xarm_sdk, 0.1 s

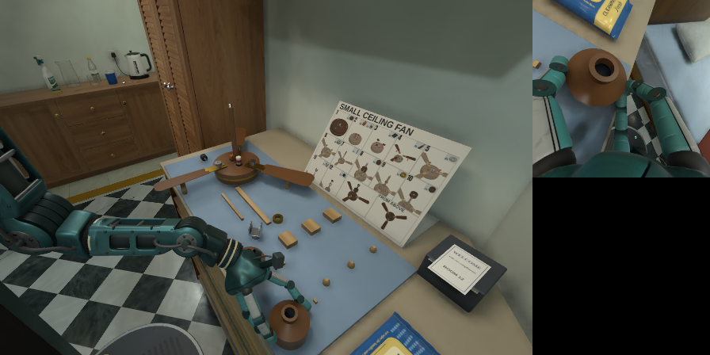R 398 -313 39, 0 -77 -64, -100 0 0, 58, tips 0 -87 150, 11 6 155, -11 6 155. Base. Camera 277 -506 566, 43 69 -58, 84 -54 -2
arm.set_servo_cartesian([398.3, -313.3, 39.1, -179.7, -50.2, -90.1])
arm.set_gripper_position(332)
arm.move_thumb(0.0, -86.6, 150.5)
arm.move_index(10.9, 6.3, 154.6)
arm.move_middle(-10.6, 6.1, 154.5)
base.move(0.0, 0.0, 0.0)

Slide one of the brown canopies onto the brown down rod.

arm.set_servo_cartesian([397.9, -313.8, 38.2, -179.7, -50.1, -90.1])
arm.set_gripper_position(238)
arm.move_thumb(0.0, -63.1, 155.6)
arm.move_index(-0.1, 0.3, 148.9)
arm.move_middle(-0.7, 0.2, 149.8)
